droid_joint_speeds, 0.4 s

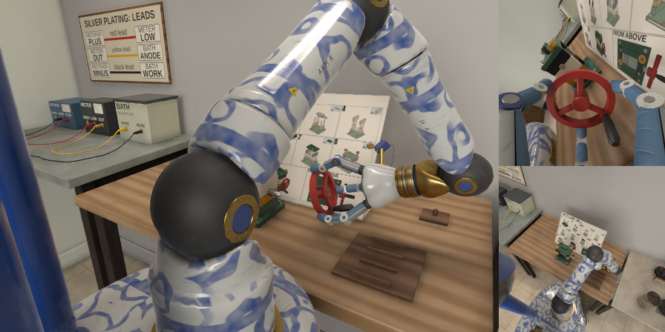R joints 8 49 -28 108 67 100 3, 445 14 93, 1 94 -34, 21 -33 -92, 95, tips 0 -57 147, 47 27 146, -49 28 147. Torso joints 473. Base. Camera -165 -216 383, 77 54 -33, 56 -83 -4

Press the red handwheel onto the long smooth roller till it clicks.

[0.31, 0.28, 0.67, 0.10, 0.13, 0.00, 0.23, 0.43, 0.000, 0.000, 0.000, 0.000, 0.000, 0.000, 0.000, 0.000, 0.000, -0.001, 0.000, 0.000, 0.000]
